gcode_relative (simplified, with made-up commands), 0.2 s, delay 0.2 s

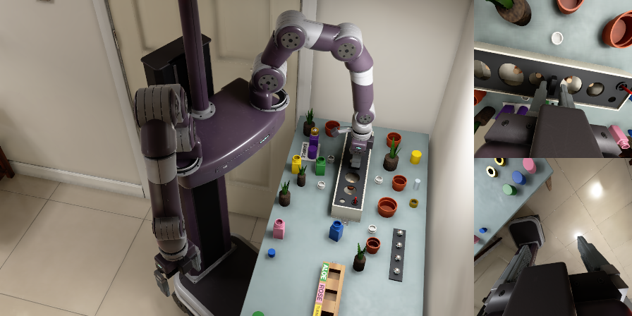R 300 -404 1053, 0 0 -100, 0 -100 0, 94. L 298 384 902, 0 0 -100, 50 -87 0, 26. Base. Camera 954 -763 2210, -53 47 -71, 70 71 -5

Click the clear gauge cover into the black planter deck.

T2 G91 G1 X35.0 Y22.8 Z8.2 A0.0 B0.0 C0.0 S36.3
